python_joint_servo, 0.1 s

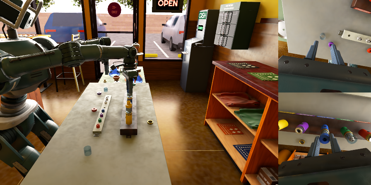R joints 103 -7 -112 45 -64 84 27, 565 31 141, 0 0 -100, -34 94 0, 29. L joints 81 71 -70 114 92 -102 43, 398 332 152, 0 0 -100, 1 -100 0, 37. Torso joints 375. Base. Camera 591 -853 506, 3 92 -40, 100 -3 2
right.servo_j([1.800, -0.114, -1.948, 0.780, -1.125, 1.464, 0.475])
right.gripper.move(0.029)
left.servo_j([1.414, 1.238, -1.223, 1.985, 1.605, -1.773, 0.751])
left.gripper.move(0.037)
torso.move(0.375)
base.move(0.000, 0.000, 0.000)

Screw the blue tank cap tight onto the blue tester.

right.servo_j([1.810, -0.121, -1.979, 0.775, -1.092, 1.453, 0.946])
right.gripper.move(0.019)
left.servo_j([1.414, 1.238, -1.224, 1.984, 1.605, -1.773, 0.750])
